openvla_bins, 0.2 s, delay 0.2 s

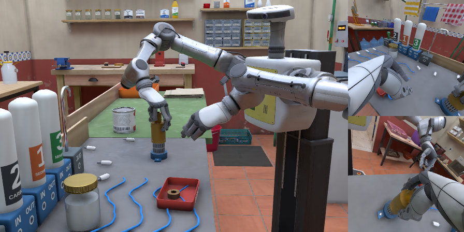R -57 37 1265, 2 97 24, 62 17 -76, 50, tips 13 16 134, 30 79 135, 10 85 136, -11 46 60. L 46 56 1075, -49 60 63, 69 -18 70, 7, tips 16 -34 134, 17 -68 135, 7 -47 80, -11 -43 72. Base. Camera 457, -1 -97 -23

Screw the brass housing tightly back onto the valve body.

128 128 128 128 128 128 159 129 128 128 126 133 128 126 130 128 128 126 132 128 128 128 128 128 128 17 128 128 128 128 128 128 128 128 128 128 128 128 128 128 128
